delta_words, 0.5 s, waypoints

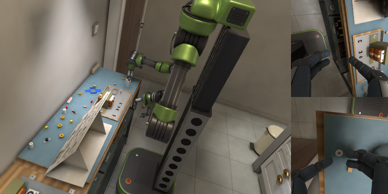R 79 978 1443, 1 100 0, -7 0 -100, 26, tips 0 -22 129, 12 21 130, -12 21 130. L 147 879 944, -33 94 8, -81 -33 48, 43, tips 0 30 145, 12 -30 147, -12 -30 147. Base. Camera 1021, 13 62 77, 98 -21 0

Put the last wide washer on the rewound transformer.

R right 1 down 25 near 1 tipaway 0 close 1t500500499i500500500m500500500 L right 0 open 1t500500500i500499500m500500500 B500500500
